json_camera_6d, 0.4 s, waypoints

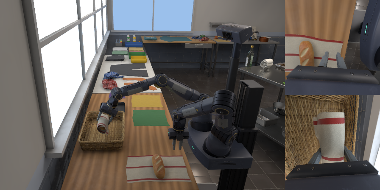R -266 178 1601, -45 83 32, -89 -39 -24, 68. L 203 309 1383, -2 92 40, 100 -1 8, 26. Base. Camera 905, 2 -92 -39
{"right": {"position": [-0.266, 0.178, 1.601], "rotation": [0.075, 0.393, -0.917, -0.890, -0.387, -0.239], "gripper": 0.068}, "left": {"position": [0.203, 0.309, 1.383], "rotation": [-0.078, -0.399, 0.914, 0.997, -0.015, 0.079], "gripper": 0.026}, "base": [0.000, 0.000, 0.000]}

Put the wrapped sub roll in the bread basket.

{"right": {"position": [-0.287, 0.189, 1.604], "rotation": [0.066, 0.391, -0.918, -0.877, -0.416, -0.240], "gripper": 0.067}, "left": {"position": [0.203, 0.309, 1.383], "rotation": [-0.076, -0.392, 0.917, 0.997, -0.012, 0.077], "gripper": 0.026}, "base": [0.000, 0.000, 0.000]}
